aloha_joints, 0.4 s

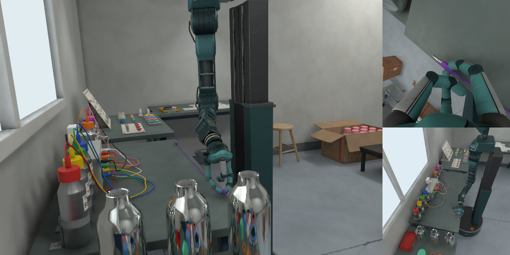R joints -69 -14 96 52 -26 122, 153 362 35, 0 46 -89, 1 -89 -46, 21, tips 0 30 107, 12 7 152, -12 7 152. Torso joints 763. Base. Camera 497 1277 447, -25 -95 -20, -96 26 -5
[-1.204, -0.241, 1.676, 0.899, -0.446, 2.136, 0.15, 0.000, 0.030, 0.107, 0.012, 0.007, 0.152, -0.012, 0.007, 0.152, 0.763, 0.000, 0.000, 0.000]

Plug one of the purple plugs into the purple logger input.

[-1.134, -0.344, 2.073, 0.567, -0.621, 2.385, 0.04, 0.000, 0.029, 0.106, -0.003, -0.002, 0.143, 0.003, 0.000, 0.143, 0.763, 0.000, 0.000, 0.000]
